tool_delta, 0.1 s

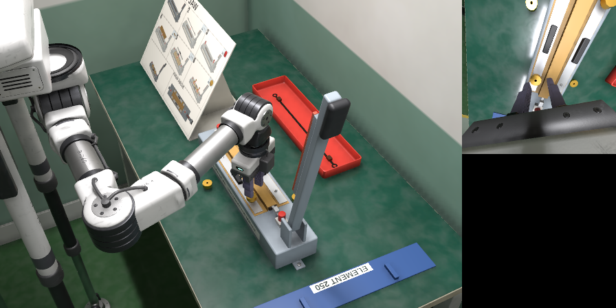R 22 947 892, 0 100 1, 55 -1 84, 32. Base. Camera 1055, -2 69 73, 100 3 0

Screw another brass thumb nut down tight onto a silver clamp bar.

R481529492500500446500
